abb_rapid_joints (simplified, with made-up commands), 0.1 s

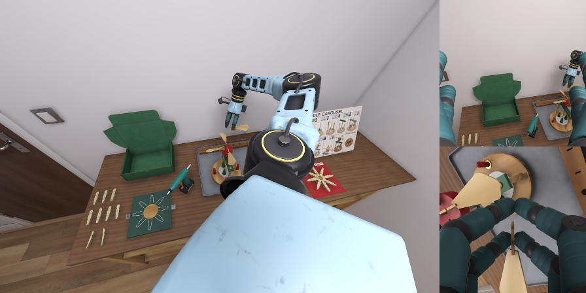R joints 89 97 -108 67 -64 80 -137, 310 -617 281, 6 32 -95, 20 -93 -30, 0, tips 19 -5 131, 19 8 131, -19 8 131, -19 -8 131. L joints 73 43 1 124 -79 79 -72, 349 134 830, 47 -88 -7, -88 -47 -1, 112, tips 19 66 131, 19 -66 131, -19 -66 131, -19 66 131. Torso joints 901. Base. Head -63 49. Camera 88 -71 797, 30 -58 -76, -89 -46 0
T_ROB_R: MoveAbsJ [88.7,97.2,-108.2,67.2,-64.1,79.7,-137.0], v10, fine, tool0;
T_ROB_R: g_MoveTo 0.0;
T_ROB_R: Set_thumb [18.7,-4.6,130.9];
T_ROB_R: Set_index [18.6,8.4,130.7];
T_ROB_R: Set_middle [-18.6,7.7,131.2];
T_ROB_R: Set_ring [-18.6,-7.8,130.9];
T_ROB_L: MoveAbsJ [72.7,43.2,1.5,123.9,-79.1,79.5,-72.0], v10, fine, tool0;
T_ROB_L: g_MoveTo 111.7;
T_ROB_L: Set_thumb [18.6,66.1,131.0];
T_ROB_L: Set_index [18.6,-66.1,131.0];
T_ROB_L: Set_middle [-18.6,-66.1,131.0];
T_ROB_L: Set_ring [-18.6,66.1,131.0];
Set_torso [900.5];
Set_base [0.0,0.0,0.0];
Set_head [-62.5,49.1];

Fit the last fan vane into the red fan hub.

T_ROB_R: MoveAbsJ [91.1,99.5,-110.5,73.4,-65.2,84.9,-144.0], v300, fine, tool0;
T_ROB_R: Set_thumb [18.7,-2.4,130.0];
T_ROB_R: Set_index [18.6,5.2,129.5];
T_ROB_R: Set_middle [-18.6,2.4,128.6];
T_ROB_R: Set_ring [-18.6,-2.8,128.7];
T_ROB_L: MoveAbsJ [72.6,43.2,1.6,124.0,-79.1,79.4,-72.0], v10, fine, tool0;
